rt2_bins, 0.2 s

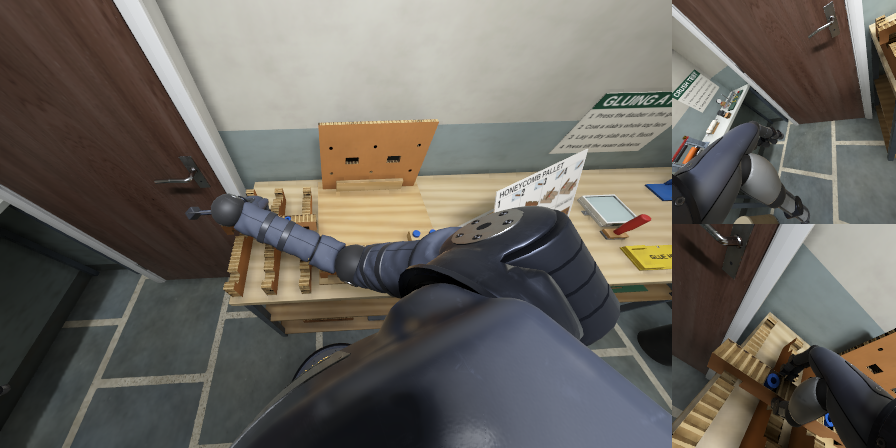R 590 -96 134, -2 -3 -100, 82 -57 0, 25, tips 15 28 124, 23 68 126, 7 68 125, -10 43 56, -22 42 51. L 380 420 257, 0 0 -100, -100 0 0, 96, tips 15 12 123, 21 -106 124, 4 -106 125, -13 -107 122, -28 -104 102. Base. Head -38 55. Camera 107 -43 725, 45 -35 -82, -61 -79 0

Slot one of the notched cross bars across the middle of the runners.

0 129 128 114 130 124 130 229 128 128 128 128 128 128 128 128 128 128 128 128 128 128 128 128 128 128 128 128 128 0 128 128 128 128 128 128 128 128 128 128 128 128 128 128 128 128 128 128 128 128
